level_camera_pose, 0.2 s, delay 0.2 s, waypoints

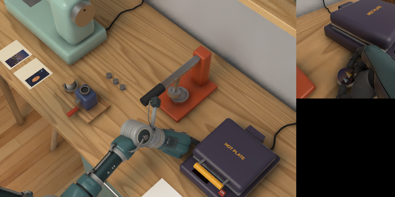R 84 1369 776, 21 83 52, 92 1 -39, 23, tips 17 20 107, 17 73 108, 6 44 64, -10 41 57, -21 41 52. Camera 1378, -2 83 56, 100 2 0
R521842444521583552592501461023t500500500i500500500m500500500r500500500l500500500

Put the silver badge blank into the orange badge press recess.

R509833453541569559582500443009t500504499i500496499m500500502r500501501l500500501
